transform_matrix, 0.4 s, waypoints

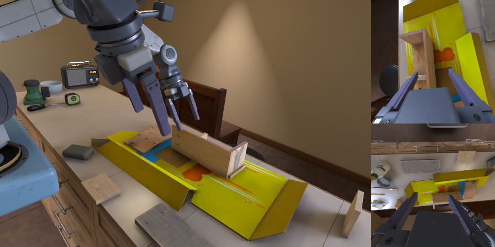R 519 -299 340, 43 9 -90, 8 99 14, 80. L 843 -102 176, 20 -37 -91, -98 -2 -20, 80. Camera 290 -596 494, 68 62 -40, 70 -71 8
right matrix: -0.901 0.085 0.426 0.519 0.134 0.987 0.088 -0.299 -0.413 0.137 -0.900 0.340; gripper: 0.080
left matrix: -0.061 -0.979 0.196 0.843 -0.929 -0.016 -0.371 -0.102 0.366 -0.204 -0.908 0.176; gripper: 0.080

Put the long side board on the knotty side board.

right matrix: -0.901 0.084 0.426 0.519 0.134 0.987 0.089 -0.299 -0.413 0.137 -0.900 0.340
left matrix: -0.060 -0.978 0.200 0.858 -0.929 -0.019 -0.370 -0.131 0.365 -0.208 -0.907 0.107
